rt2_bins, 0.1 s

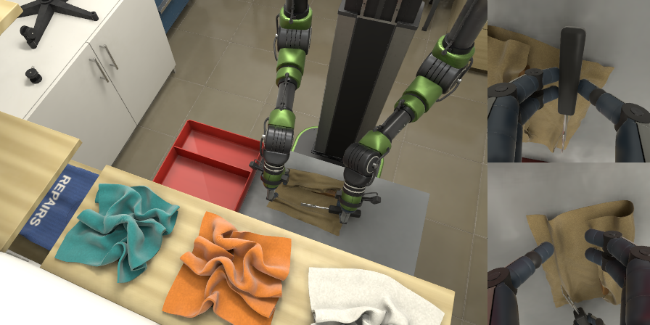R 470 -133 74, -13 9 -99, -99 7 14, 34, tips 0 -25 145, 12 26 146, -12 25 146. L 469 82 66, -3 -5 -100, 98 17 -4, 16, tips 0 17 144, 12 -16 146, -12 -16 146. Base. Camera 951 33 1183, -42 -24 -88, -38 92 -8

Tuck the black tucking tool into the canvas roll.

0 129 127 128 128 125 126 178 128 128 128 128 128 128 128 128 128 127 119 127 129 129 125 253 128 128 128 128 128 128 128 128 128 128 128 128
